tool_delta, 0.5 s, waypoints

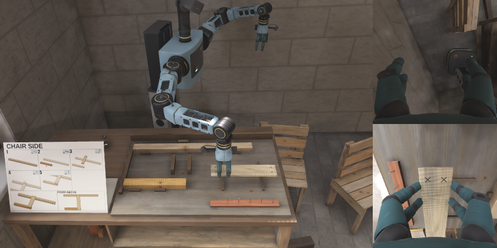R 98 976 935, 0 100 0, 4 0 100, 51, tips 19 -32 130, 19 36 131, -19 35 131, -19 -32 131. L 426 868 1903, 0 100 0, -37 0 -93, 112, tips 19 66 131, 19 -66 131, -19 -66 131, -19 66 131. Base. Camera 1083, -4 61 79, 100 6 0

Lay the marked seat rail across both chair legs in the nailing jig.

R558504504499499435485t500528491i500457483m500456483r500541482 L500500500500500500500
